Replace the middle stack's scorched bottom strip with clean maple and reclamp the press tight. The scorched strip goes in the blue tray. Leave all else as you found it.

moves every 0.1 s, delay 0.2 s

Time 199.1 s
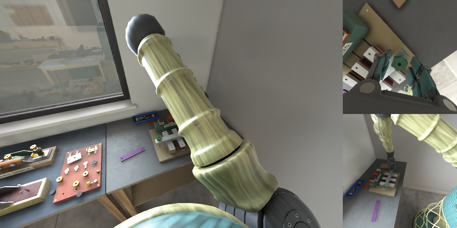C539 R548659412500600500583500444050e485514358

R500499499500443500500
R501499499500443500500
R500500499500443500500
R500500500500443500500
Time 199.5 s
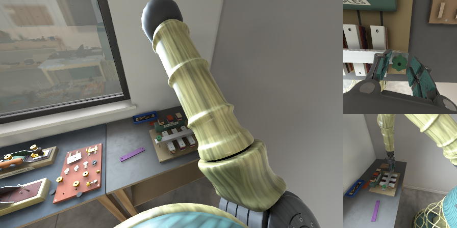C539 R547659412500600500597500523050e499505360

R500500500500443500500
R500499500500443500500
R499499499500443500500
R499499499500443500500
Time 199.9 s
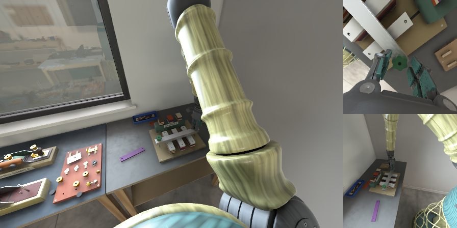C539 R548659412500600500546500589050e517497361

R500500500500443500500
R500500500499443500500
R500500500500444500500
R499500499500444500500
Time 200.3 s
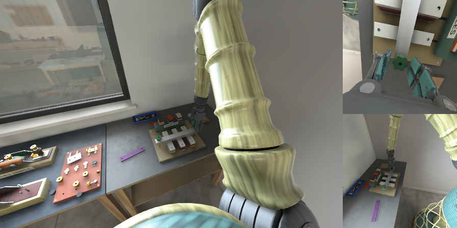C539 R547659412500600500463500593050e533494361

R500499499500443500500
R500499500500443500500
R500500500500443500500
R499500500500443500500
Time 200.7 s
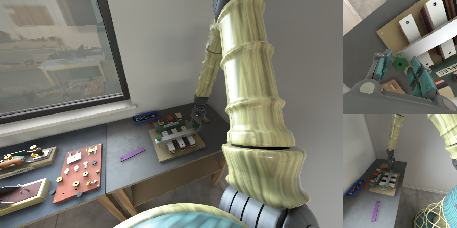C539 R547659412500600500406500534050e547493361

R500500499500443500500
R500499499500444500500
R500499499500444500500
R499500500500443500500
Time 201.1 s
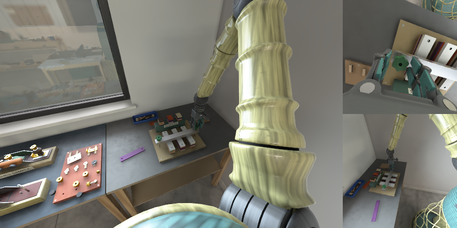C539 R547659413500600500413500451050e562494361

R499500500500443500500
R500500500500443500500
R500499499500443500500
R500500499500443500500e545520496
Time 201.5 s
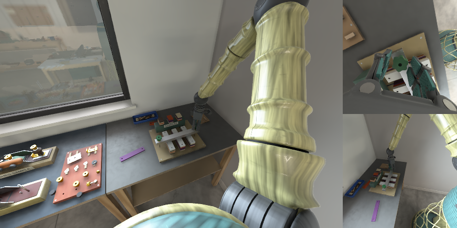C539 R547659413500600500479500402050e578498361

R499500499500446501500
R500500500500459500500
R500500500501474500475
R498499500500487500500
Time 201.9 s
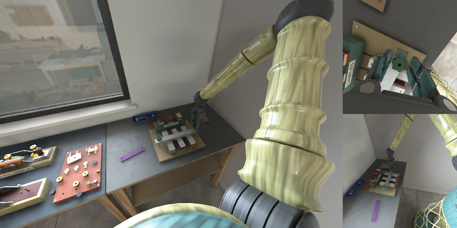C539 R548659413500600500558500419050e596505359

R498499498500496500500
hold
hold
hold
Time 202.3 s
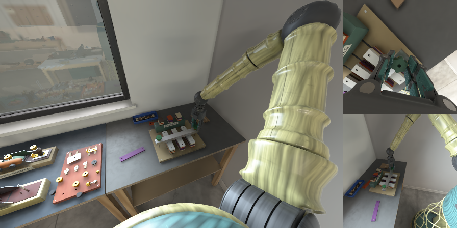C539 R548659413500600500577500436035e601508358

R499498498500520500500
R499498498500541500500e475485503
R498498499500553500500
R498498499500556500500
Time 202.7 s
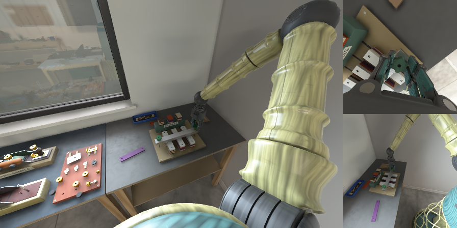C539 R547659413500600500570500428035e598507359

R498498499500558500500
R498498500500558500500
R498498500500558499500
R499498501500558499500
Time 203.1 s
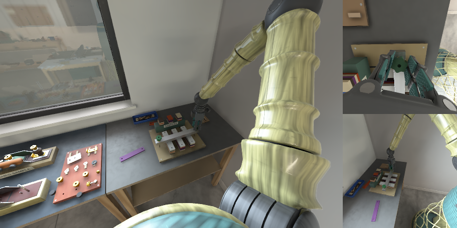C539 R548660412499600500496500400035e583499360

R499498502500558500500
R499498502500558500500
R500498502500559500500
R500498503500559500500
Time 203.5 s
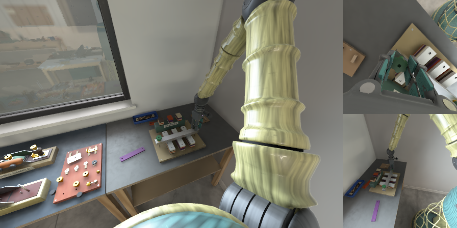C539 R548660412500600500422500437035e565495362

R500498503500558500500
R501498503501558499500
R502498503501558499500
R502498502501558499500
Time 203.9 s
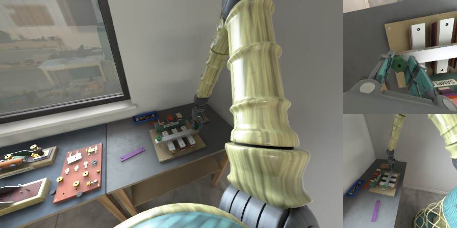C539 R547660412499600499402499518035e550493362

R503497502500558499500e465502498
R503497501500559499500
R503497501500559499500
R503497500500558498500
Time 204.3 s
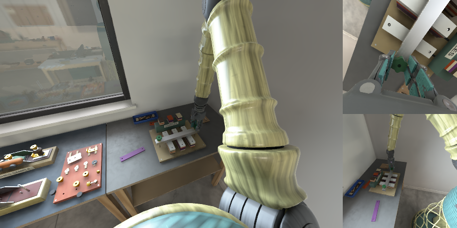C539 R547660412499600500449500586035e537494362

R503497499499558498500
R503497499499558498500
R503497498499558499500
R503497498499558499500
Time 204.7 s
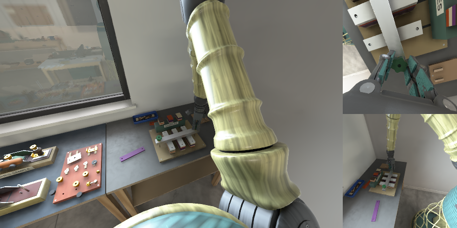C539 R547660412498600501532500595035e521496361

R503497497498558499500
R502497497498558500500
R502497497499558500500
R501497497499558500500
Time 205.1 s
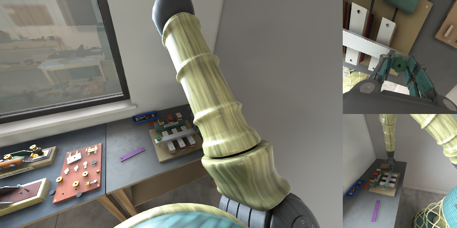C539 R547660413499600501593500538035e502503360

R501497497499554500500
R500497497499549500500
R500497497499537500500
R499497497500524500515
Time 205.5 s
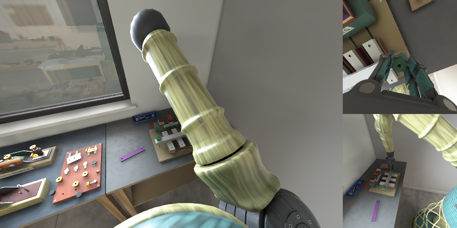C539 R547660412500600501590500457035e487513358

R499497498500512501500
R499497498499504500500
hold
hold
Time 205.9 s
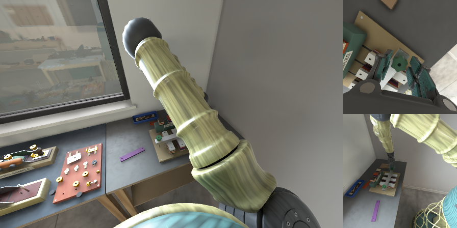C539 R547660412500600501566501425051e482517358

hold
hold
R500499500500482500500
R500500500500464500500e517487503
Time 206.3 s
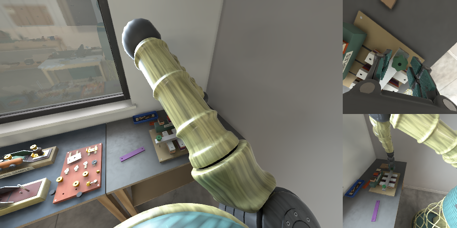C539 R547660412500600500566500425050e481517358

R500500500500452501500
R501500499500446500500e528480504
R500499500500443500500
R499499499500442500500
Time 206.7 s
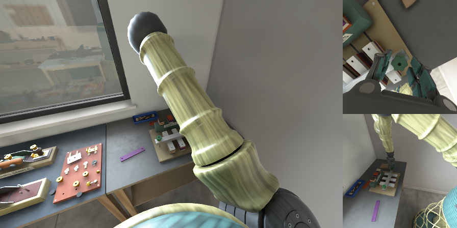C539 R547660412500600500596500471050e491510359

R500499500500442500500
R501499500500443500500
R500500500500443500500
R499500499500443500500
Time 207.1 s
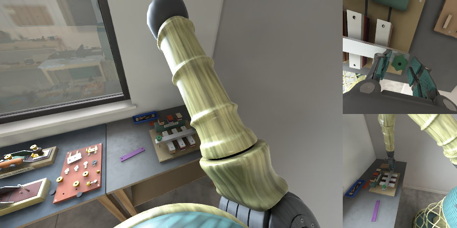C539 R548660412500600500590500544050e503503360

R499500499500443500500
R500499500500443500500
R500499500500443500500
R500500499500443500500
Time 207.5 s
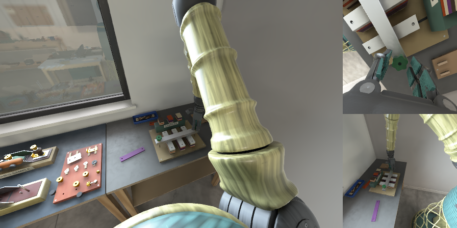C539 R547660412500600500526500597050e520497361

R500500499500443500500
R500499500500443500500
R499499500500443500500
R500500500500443500500
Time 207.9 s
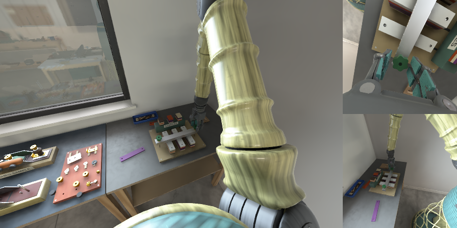C539 R548660412500600501444499583050e536494362

R499500500500443500500
R500500499500443499500
R500499499500443500500
R500499499500443500500
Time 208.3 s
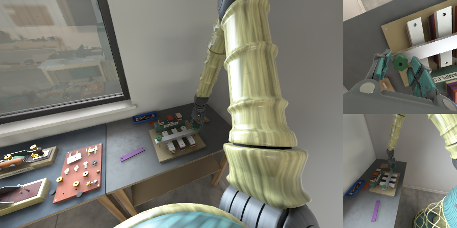C539 R548660413500600500401500512050e550493362

R500500499500443500500
R500500500500444500500
R499500500500444500500
R499499500500443500500
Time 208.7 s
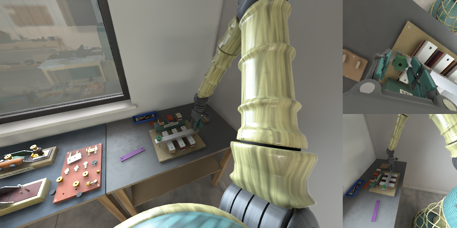C539 R548660412500600500426500433050e565494361

R499499499500443500500e544514497
R500500499500443500500
R500500500500443500500
R500500500500446500500
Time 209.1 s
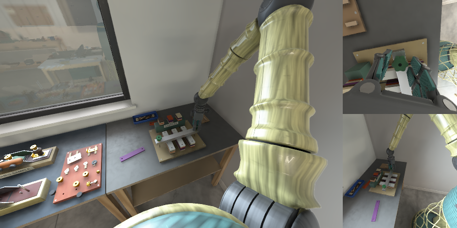C539 R547660413500600500501500400050e582499361

R499500500500458500500
R499500499500473500475
R499499499500487500500e512506498
hold
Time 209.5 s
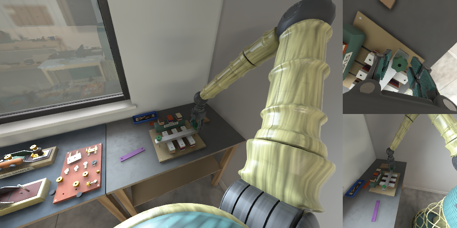C539 R547660413500600500570500428050e597507359

hold
hold
hold
R500499499500520500500
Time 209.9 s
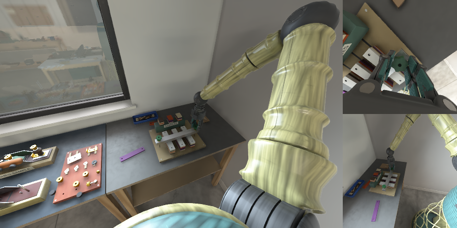C539 R547660413500600500578500437035e600508359

R500499499500541500500
R500499499500553500500
R499499499501557500500
R500499499500558500500
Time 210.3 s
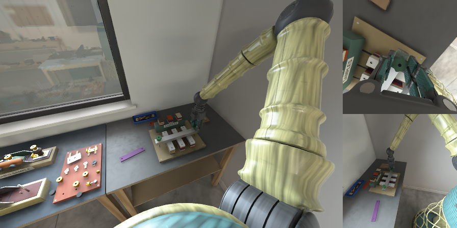C539 R547660413500600500548500412035e595505360

R500499500500558500500e459485502
R500499500500559499500
R500499500500559499500
R500499501500558499500
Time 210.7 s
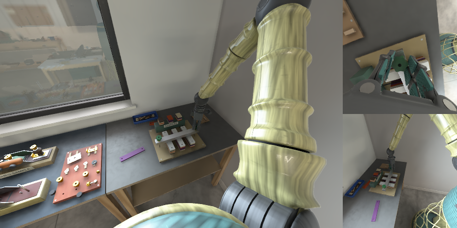C539 R548660412499600500465500406035e577498361

R500499501500558499500
R500499501500558499500
R500499501500558499500
R500499501500558499500e468498500
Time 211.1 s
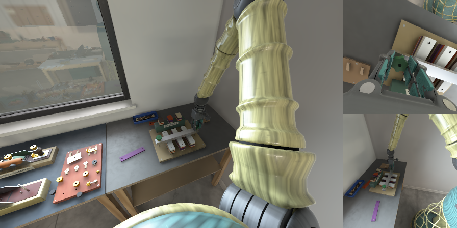C539 R547660412499600500406499466035e560494362

R501498501500558500500
R501498501499558500500
R502498501499558500500
R501498501500558500500
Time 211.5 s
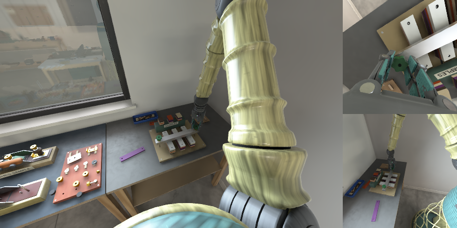C539 R547660412499600501413499549035e547493362

R502498501500558500500
R502498500499558500500
R502498500499558500500
R502498500500558500500
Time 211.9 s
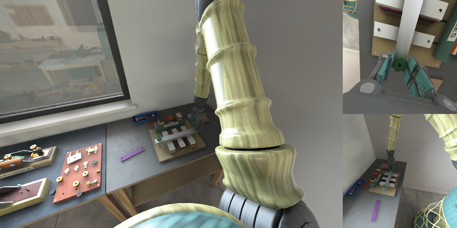C539 R547660412499600500480499598035e533494362

R502498499499558499500
R502498499499558500500
R502498499499558500500
R502498499499556500500
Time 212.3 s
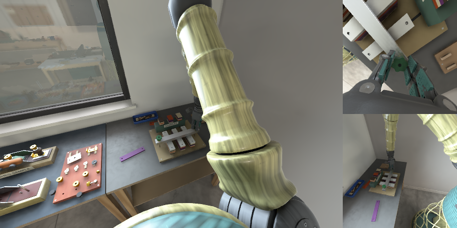C539 R547660412500600501562500579035e515498361

R502498498499553500500
R501498498499542500500
R501497498499530500500
R501497498500520500500
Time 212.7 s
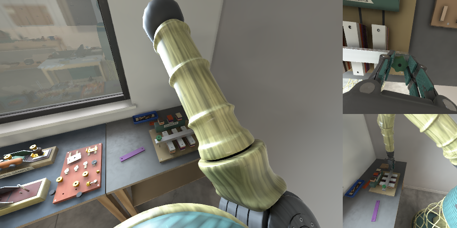C539 R547660412500600501599500511035e498506359

R501497498500513500500
R501497498499509500500
R501497498499509501500
R501497498500509501500
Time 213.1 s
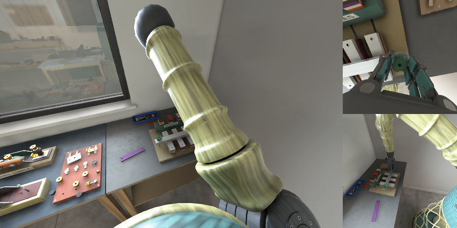C539 R547660412500600501599500484035e491510359

R501497498500509501500
R500497498500509501500
R500497498500509501500
R500499499500500500500
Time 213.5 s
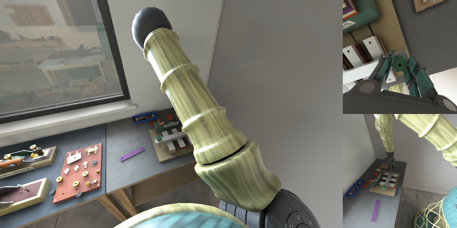C539 R547660412500600501596500472035e489511359

hold
hold
hold
hold
R500499499500499500517
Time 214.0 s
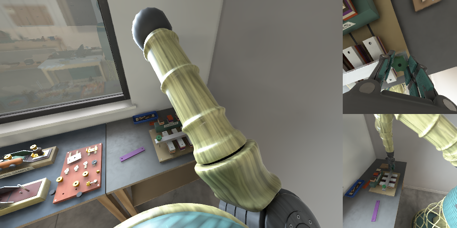C539 R547660412500600501596500471035e489511359

hold
hold
hold
R500500500500500500528
R500495500
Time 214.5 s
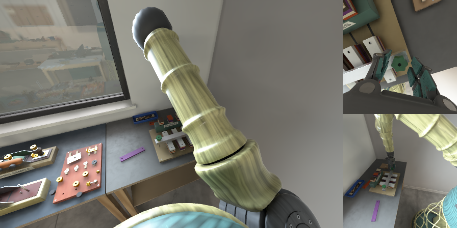C539 R547660412500600501596500472052e489511359

R500489499
R499476499
R499462499
R499453499
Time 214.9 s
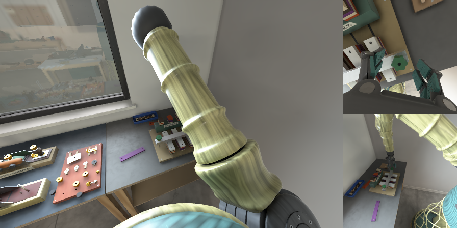C539 R547658412500600501596500472080e489510358

R499451499e488480475
R500460500499500500500
R500474500
R500487501
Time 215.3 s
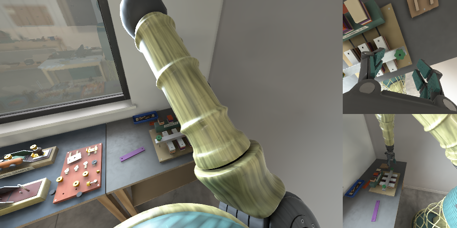C539 R547640412500600501596500472080e485501349

hold
R500499500
hold
hold
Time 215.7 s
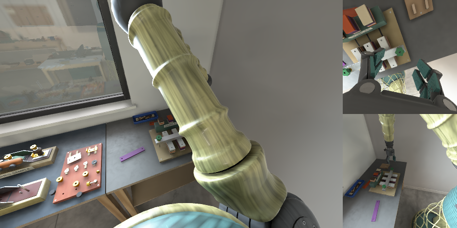C539 R547633412500600500596500472080e484498345

hold
hold
R499500500
hold
hold
R499500499
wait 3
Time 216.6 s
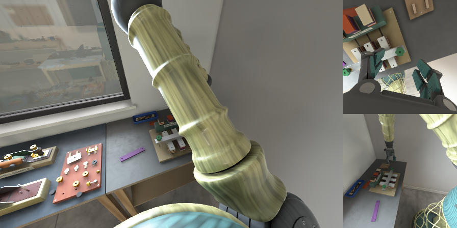C539 R547633412500600500596500472080e484498345

hold
hold
hold
hold
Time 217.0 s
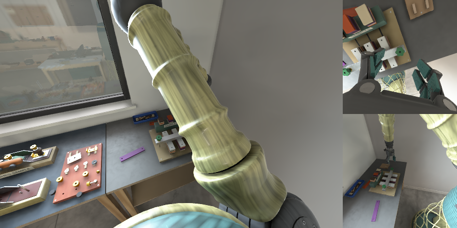C539 R547633412500600500596500472080e484498345

hold
hold
hold
hold
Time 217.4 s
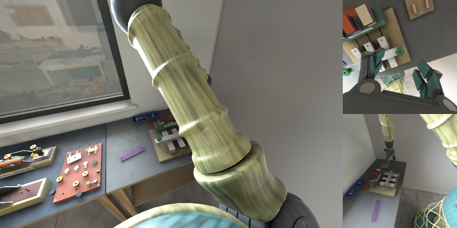C539 R547633412500600500596500472080e484498345

done
